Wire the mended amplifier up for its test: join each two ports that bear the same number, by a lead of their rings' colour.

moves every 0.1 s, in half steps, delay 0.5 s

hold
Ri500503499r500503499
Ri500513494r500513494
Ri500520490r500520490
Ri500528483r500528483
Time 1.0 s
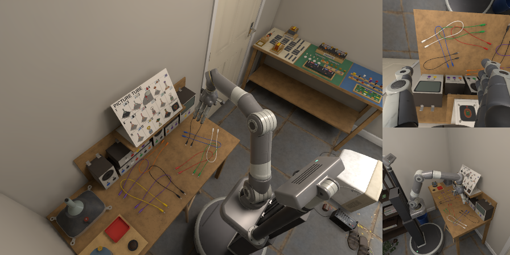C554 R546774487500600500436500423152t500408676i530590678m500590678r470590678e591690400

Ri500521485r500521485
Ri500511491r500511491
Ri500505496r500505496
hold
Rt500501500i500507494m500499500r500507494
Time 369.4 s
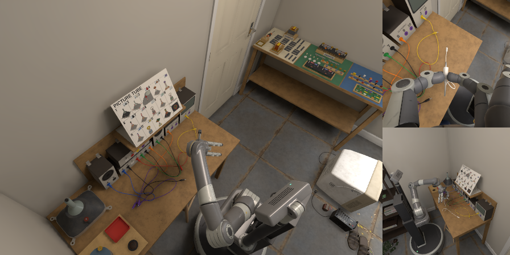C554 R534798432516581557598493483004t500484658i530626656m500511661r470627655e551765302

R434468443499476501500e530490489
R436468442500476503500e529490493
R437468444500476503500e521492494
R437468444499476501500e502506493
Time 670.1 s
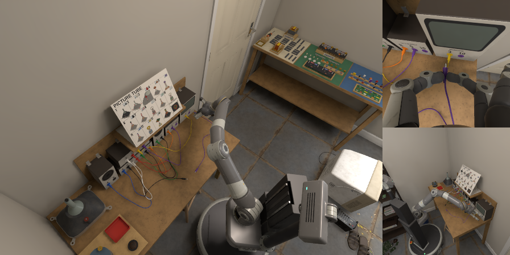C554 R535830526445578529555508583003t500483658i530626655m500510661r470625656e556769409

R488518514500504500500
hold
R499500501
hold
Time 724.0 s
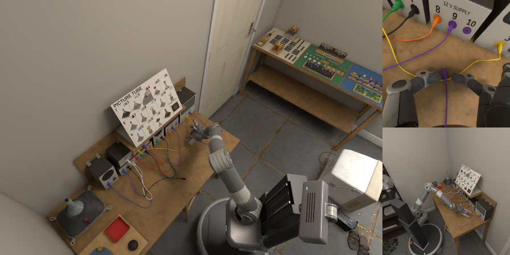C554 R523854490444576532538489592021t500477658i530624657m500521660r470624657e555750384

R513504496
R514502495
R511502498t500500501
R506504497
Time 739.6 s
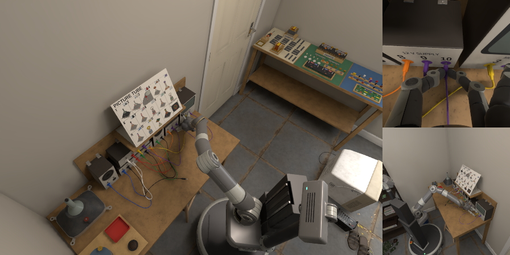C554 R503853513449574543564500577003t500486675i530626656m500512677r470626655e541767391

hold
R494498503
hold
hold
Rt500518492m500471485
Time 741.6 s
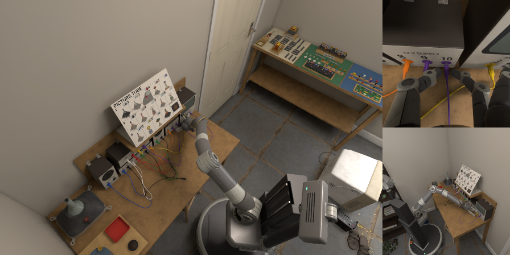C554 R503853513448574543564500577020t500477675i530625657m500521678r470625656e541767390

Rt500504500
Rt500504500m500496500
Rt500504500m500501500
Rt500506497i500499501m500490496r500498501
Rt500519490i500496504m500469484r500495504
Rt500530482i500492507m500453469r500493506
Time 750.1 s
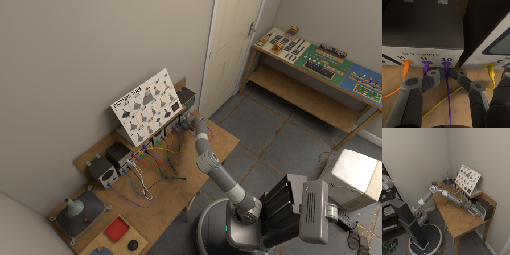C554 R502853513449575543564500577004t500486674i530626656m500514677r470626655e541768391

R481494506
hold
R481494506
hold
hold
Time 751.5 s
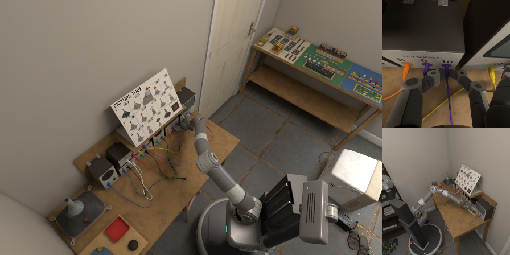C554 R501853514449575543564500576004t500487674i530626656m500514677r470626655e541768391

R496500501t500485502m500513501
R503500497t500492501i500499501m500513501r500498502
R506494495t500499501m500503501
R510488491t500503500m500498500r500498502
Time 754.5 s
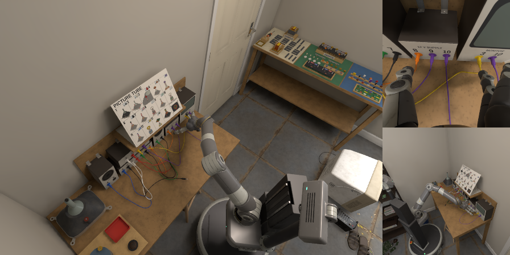C554 R511842505448574543564500577152t500410676i530625657m500590678r470625656e547756383

Rt500511499m500477500
Rt500511499m500483499
Rt500514497m500487498
Rt500515496m500491497
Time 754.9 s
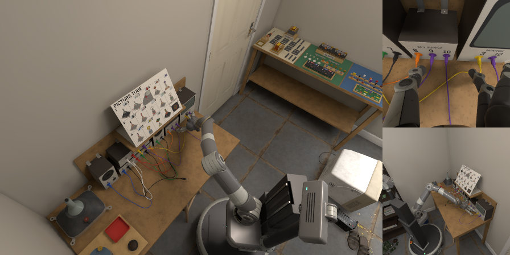C554 R511842505448574543564500577101t500440685i530625657m500564685r470625656e547756383

Rt500514495m500493497
Rt500514494m500493497
R500498497t500497492m500509492
R506492489500506500500t500493486m500506478
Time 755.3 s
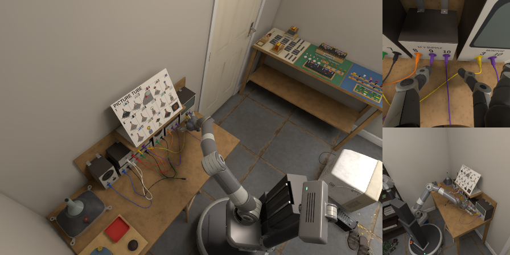C554 R511842505448574543564500577062t500453684i530625657m500538685r470625656e547756383

R511486476501514499500t500493482
R509486454500530497500t500498484m500500487e504468431
R507492439499544496500t500503490m500493496e503464408
R504498436499548496500m500489499e479488400
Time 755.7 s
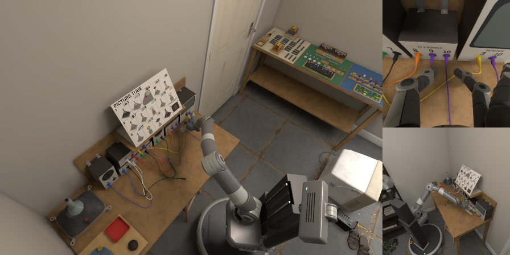C554 R511842505448574543564500577037t500468680i530625657m500529682r470625656e547756383

R503504441499548496500t500502499m500489500
R500506443499548496500t500504501m500495500
R498506445499548496500t500507501m500497500
R497506443499548496500t500506501
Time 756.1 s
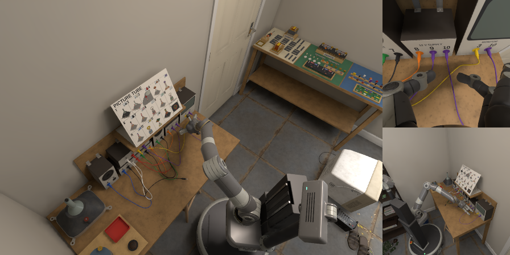C554 R513839498457575551576500565044t500465661i530625657m500533660r470625656e548752374

R495506442499548496500t500504500e433596412
R498508439499550496500t500504500e452584427
R498508439497552497500t500500499i500499501m500497499r500499501e462580440
R497510435497556497500t500504497i500496503m500491496r500494505e461594452
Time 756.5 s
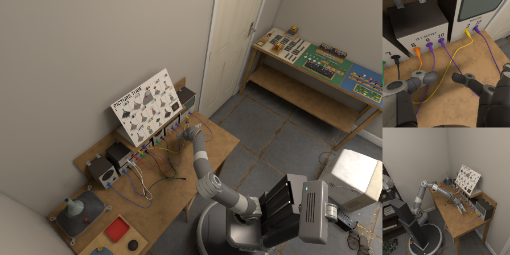C554 R515840486479576562594498534029t500470657i530625657m500522660r470625656e539755352

R499512428496562496500t500501499i500499500m500498499r500499501e462602464
R496512425496564496500t500501501i500501499m500503501r500501499e468594480
R498512426496564496500e476574495
R498512423496566496500
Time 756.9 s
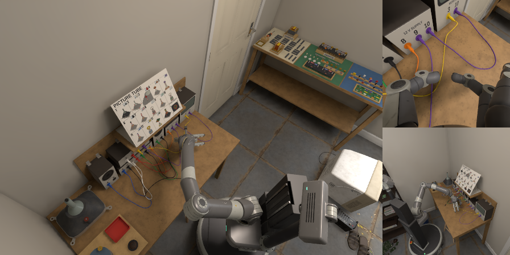C554 R515841472504577564600497497022t500475658i530625657m500521660r470625656e526773333

R498514423496566498500
R498514423496566498500
R498512423494566497500
R496512425494566497500
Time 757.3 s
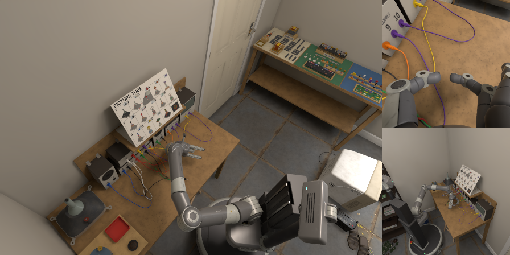C554 R516843456532578554588496453019t500476657i530624657m500519659r470624658e518793324

R496514425494566497500
R495516426494566497500
R493516428496566496500
R490520430494564497500
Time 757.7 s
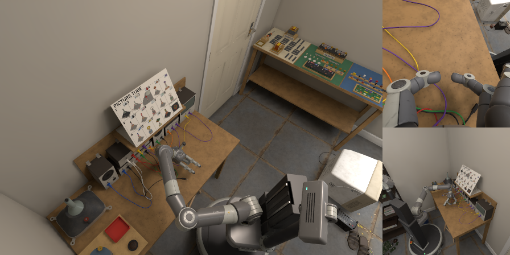C554 R516846439554578531556494417021t500476658i530625657m500521660r470625657e515803326

R489524437494558497500
R491526454496540498500
R491526473496522498500
R495518488497512500500
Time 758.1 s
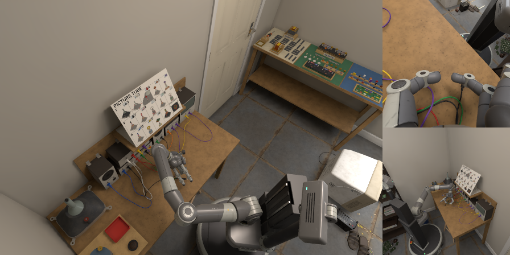C554 R515849422563578500510492401021t500476658i530625657m500521660r470625657e514802332

hold
R501500499
hold
hold
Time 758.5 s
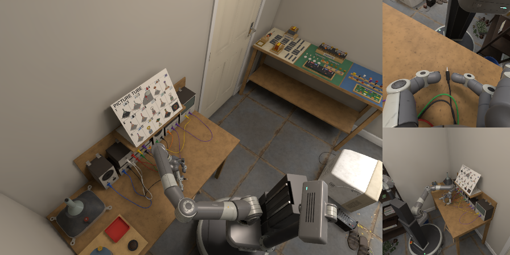C554 R513853410561576478477490403021t500476658i530625657m500521660r470625657e514799336

hold
R497508497499496499500
R493516495499494499500
R493530493500492500500
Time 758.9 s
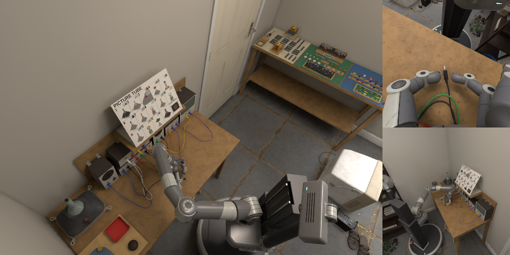C554 R513855408559576474472489405021t500476658i530625657m500521660r470625657e514800337

R496538493500494500500
R499534496500496500500
R500524500
hold
R499508499500500500500
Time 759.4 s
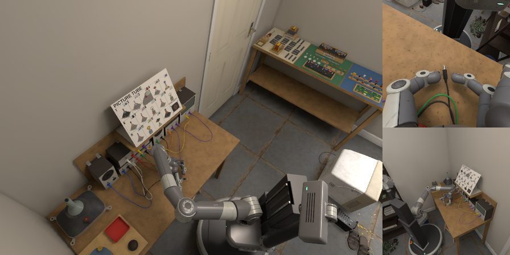C554 R512857408560576474474489404021t500476658i530625657m500521660r470625657e514801337

hold
hold
Rt500504501m500496500
hold
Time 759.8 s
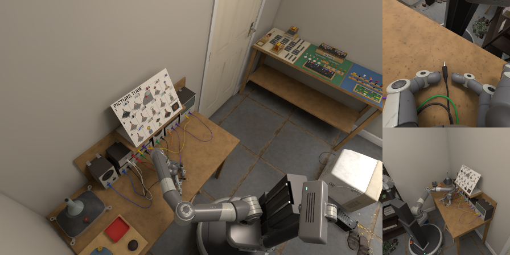C554 R512864407561576477477489403020t500477657i530625657m500521660r470625657e513808334

Rm500495500
Rt500503501m500495500
Rm500496500
Rt500502501m500495500
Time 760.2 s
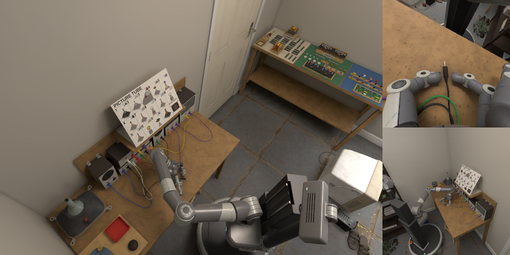C554 R512864407561576477477490403019t500478657i530625657m500521660r470625656e513808334

Rt500503501m500495500
Rt500503501m500495500
Rt500502499i500499501m500495497r500499501
Rt500510494i500495505m500482488r500494505
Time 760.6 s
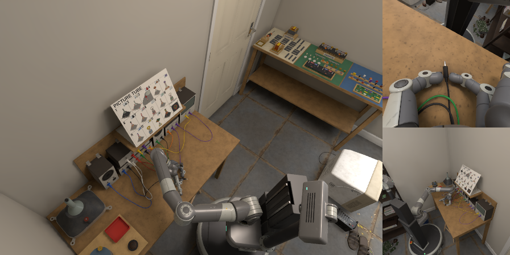C554 R512864407561576477477489403010t500482657i530625657m500515660r470625656e513808334

Rt500518488i500493506m500471477r500493506
R500506497t500521486i500492506m500468474r500493506
Rt500523485i500491507m500466473r500492506
Ri500494504r500492506
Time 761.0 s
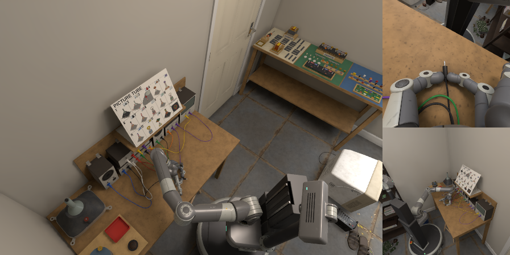C554 R512864407561576478477489403005t500483657i530625657m500511660r470625656e513808334

Ri500497502
Rr500492506
hold
Ri500508494r500508492
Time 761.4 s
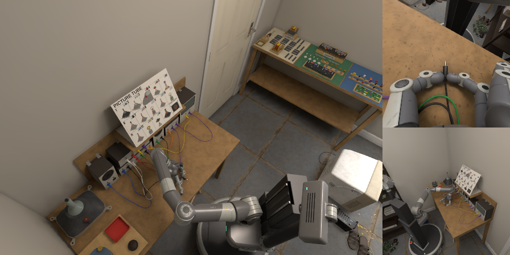C554 R511864407561576477477489403004t500483657i530614666m500511660r470623659e513808334

Rr500512489
Ri500508494r500511490
Ri500508494r500505495
Ri500508494r500497503
Ri500508494r500495504
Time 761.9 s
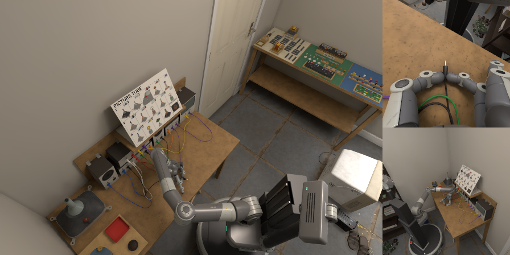C554 R511864407561576477477488403004t500483658i530606672m500511660r470620660e513807335

Ri500508494r500496504
hold
hold
hold
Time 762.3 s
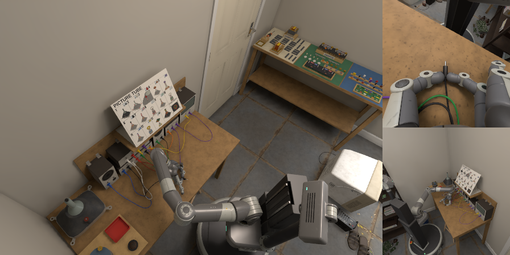C554 R511864407561576477477489403004t500483658i530609670m500511660r470631651e513808334

Ri500508493
hold
Ri500508493
Ri500508493
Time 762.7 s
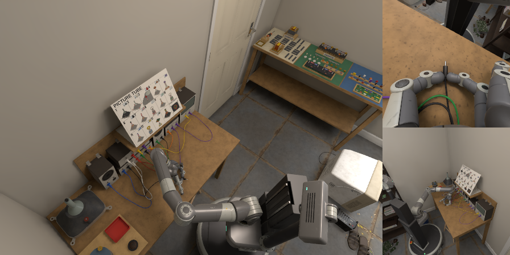C554 R511864407561576477477489403004t500483658i530614666m500511660r470627655e513808334

hold
Ri500508493
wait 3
R505498493497496500500
R508486485496492504500
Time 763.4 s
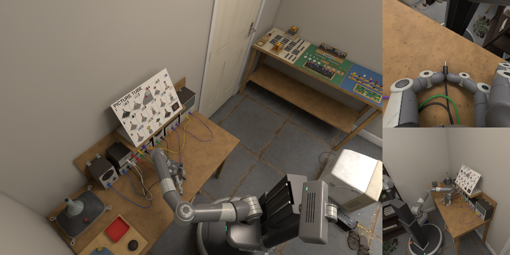C554 R511864407561576478477489403004t500483658i530620661m500511660r470626655e513808334

R511464474495484507500
R512446459497474511500
R503448438501468513500
R493456422504468513500
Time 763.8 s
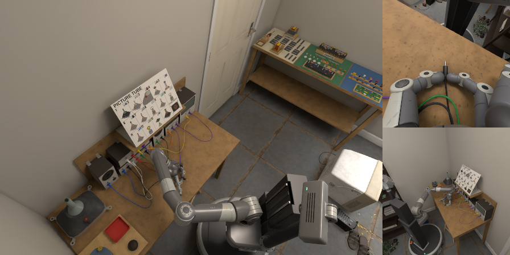C554 R511864407561576478477489403004t500483658i530626656m500511660r470626655e513808334

R481464417502468511500
R474470418501466513500
R462472423500462511500
R455470430500456508500
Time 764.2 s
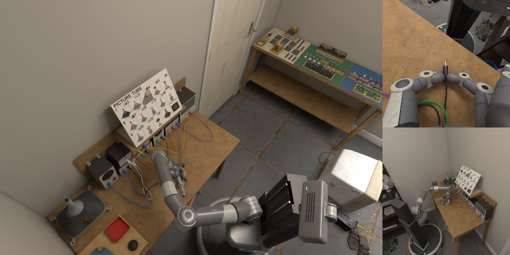C554 R514857402559579483491486401004t500484658i530626656m500511661r470626655e516803324

R449470438500454508500
R446470444498452507500
R444474448497450506500
R445476452497450506500
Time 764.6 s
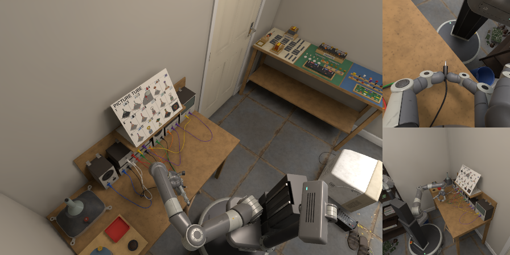C554 R510849384553585499518488402004t500484658i530626656m500511661r470626655e526799301

R447478454498450507500
R447480457498448507500e532484473
R447482459498448504500
R448484464500450503500
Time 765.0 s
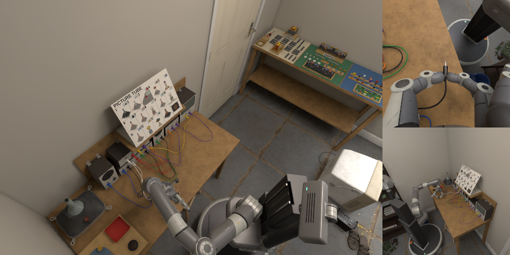C554 R499842370544588516551490415004t500484658i530626656m500511661r470626655e536796288

R446488468501450504500
R443490471504450504500
R440490476506450503500
R437492479507448505500
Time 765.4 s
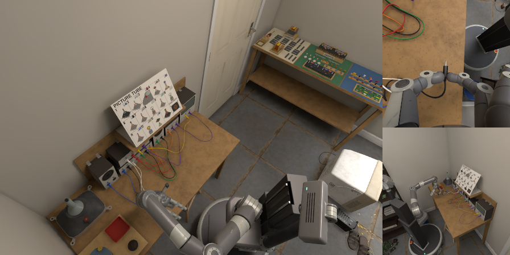C554 R487837360531590530581491442004t500484658i530626656m500511660r470626655e543793282

R437492485508448506500
R435494489508450506500
R432496497507450507500
R429496505507450510500
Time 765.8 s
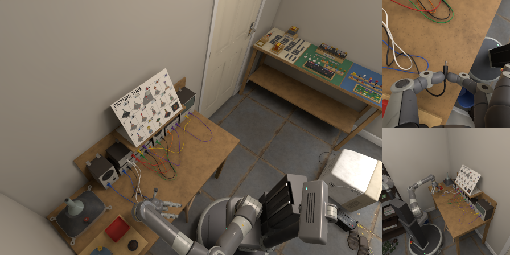C554 R474834353516590540597493477004t500484658i530626656m500511660r470626655e548791278

R427498515508450512500
R427504527507452513500
R426510535505454512500
R425512542504458513500
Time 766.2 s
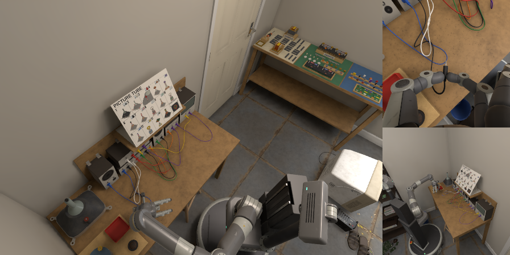C554 R461832349499588547599496511004t500484658i530626656m500511660r470626655e550791276

R426516546504464513500
R427520551502470511500e461490544
R427524556500480511500e452500552
R429530562498488510500e447510557
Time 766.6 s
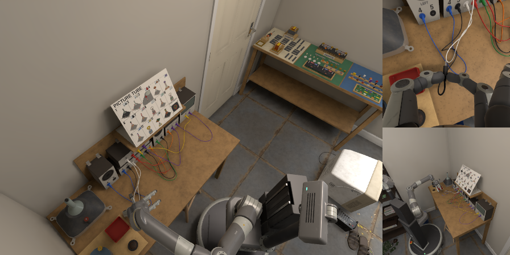C554 R443832351472585546586500551004t500484658i530626656m500511660r470626655e550788278

R436536567498496507500
R445542570497502506500
R456550573497504506500
R468554575497504506500
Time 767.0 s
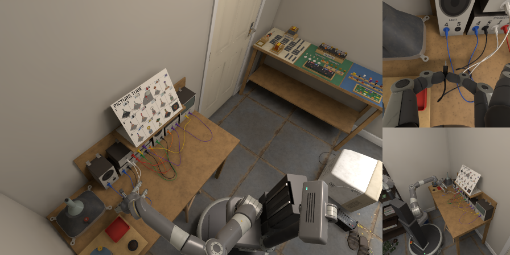C554 R425835360455581538568504573004t500484658i530626656m500511660r470626655e543785286

R490550575498504504500
R508544568
R519530550
R517518530
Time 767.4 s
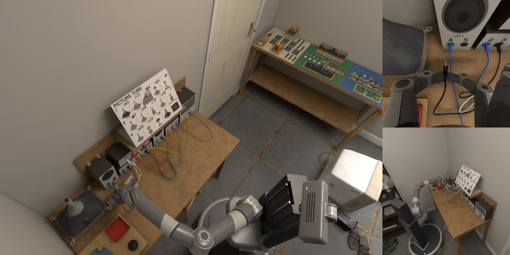C554 R410843373449579534565508576004t500484658i530626656m500511660r470626655e531789299

R509506513
R504502504
hold
hold
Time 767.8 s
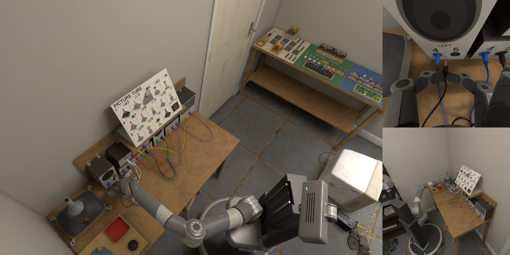C554 R407853388448578535566511574004t500484658i530626656m500511660r470626655e524793309

hold
hold
hold
hold
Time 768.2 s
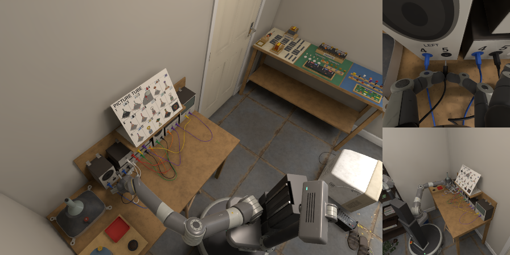C554 R409855392448578535566511574004t500484658i530626656m500511660r470626655e524792310

hold
hold
hold
hold
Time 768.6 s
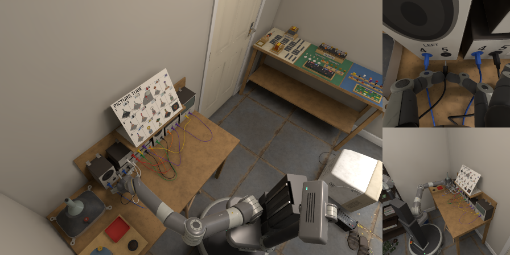C554 R409855392448578535566511574004t500484658i530626656m500511660r470626655e524792310

hold
hold
hold
hold
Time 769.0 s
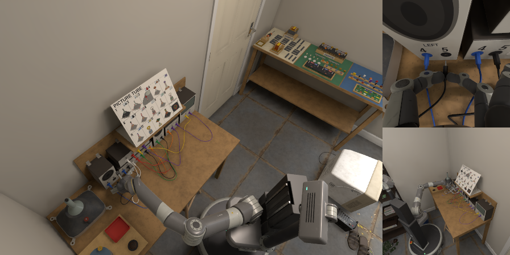C554 R409855392448578535566511574004t500484658i530626656m500511660r470626655e524792310

hold
hold
R496498504500498500500
R493496510501498501500
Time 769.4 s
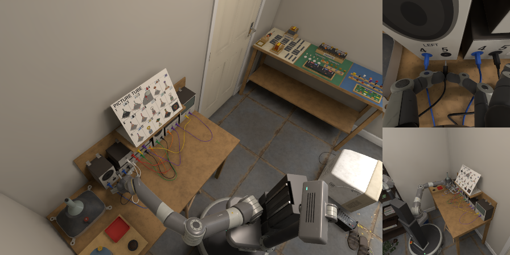C554 R409855392448578535566511574004t500484658i530626656m500511660r470626655e524792310

R493496510501498501500
R491496508501496501500
R491496508
R491498508
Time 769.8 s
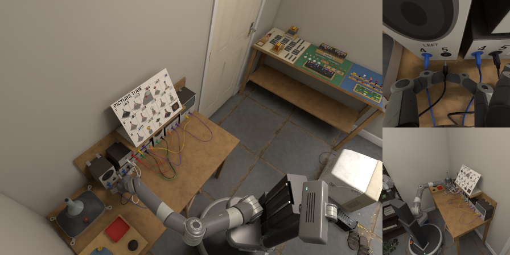C554 R409855392448578535566511574004t500484658i530626656m500511660r470626655e524792310

R493500507
R494500505
R496498504
hold
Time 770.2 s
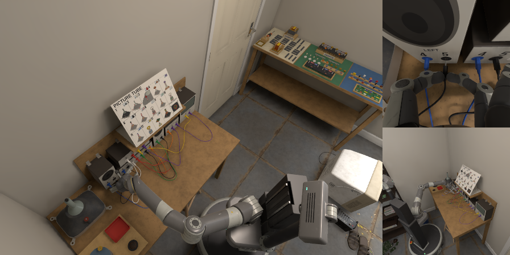C554 R407855395447578534564511576004t500484658i530626656m500511660r470626655e523792312

hold
R495496507
R492496512
R491496514
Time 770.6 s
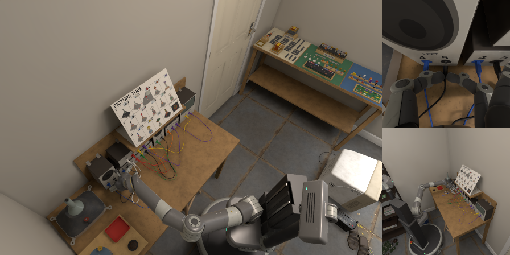C554 R406855395447578534564511576004t500484658i530626656m500511660r470627655e522793314

R492498512
hold
hold
R495500510
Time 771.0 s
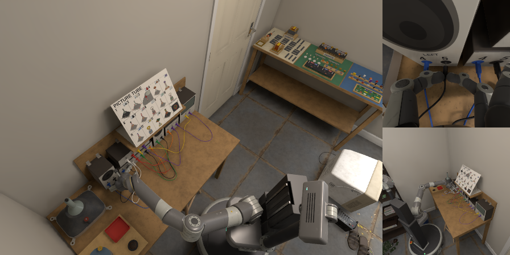C554 R405855396447578534564511576004t500484658i530626656m500511660r470627655e522793314

R494500511
hold
R494500511
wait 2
R494500514
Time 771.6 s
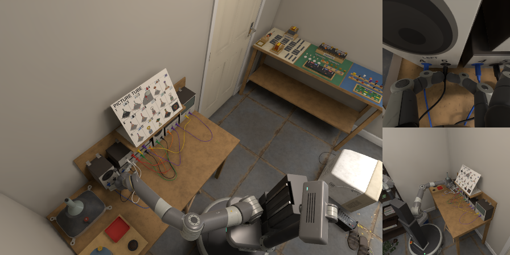C554 R405854397447578534564511576004t500483659i530626656m500510660r470627655e521793315

hold
hold
R494500514
hold
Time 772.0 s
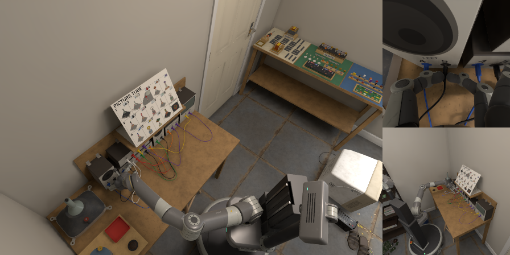C554 R405854397447578534564511576004t500483659i530626656m500510660r470627655e521793316

hold
R491500517
R489500518
R491500519e492512512
R492500518i500501499
Ri500503496
hold
Ri500504495
Ri500506494
